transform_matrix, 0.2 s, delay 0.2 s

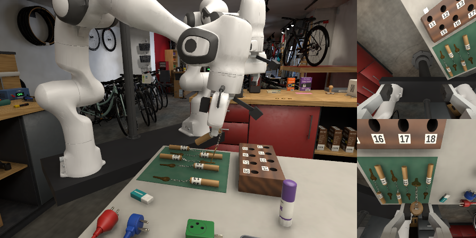R 606 -138 149, -13 -9 -99, 56 -83 0, 17. L 533 125 252, 0 0 -100, 0 -100 0, 80. Camera 960 -568 326, -74 62 -26, 64 76 -2
right matrix: 0.821 0.558 -0.125 0.606 0.551 -0.830 -0.087 -0.138 -0.153 0.002 -0.988 0.149; gripper: 0.017
left matrix: 1.000 0.000 0.000 0.533 0.000 -1.000 0.000 0.125 0.000 0.000 -1.000 0.252; gripper: 0.080

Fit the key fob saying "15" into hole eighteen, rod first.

right matrix: 0.840 0.529 0.125 0.638 0.523 -0.849 0.076 -0.126 0.146 0.002 -0.989 0.172; gripper: 0.000
